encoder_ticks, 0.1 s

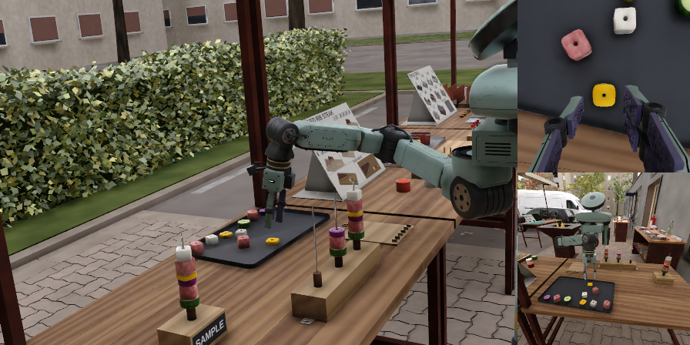R joints 41 99 -74 100 -88 96 50, 762 90 897, 21 3 -98, 17 -99 0, 45. Torso joints 561. Base. Camera -79 1475 1437, 52 -82 -24, -86 -51 -9
2517,3174,1203,3187,1049,3142,2619,45,561,0,0,2048

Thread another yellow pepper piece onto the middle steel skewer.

2517,3167,1194,3193,1040,3133,2621,45,561,0,0,2048
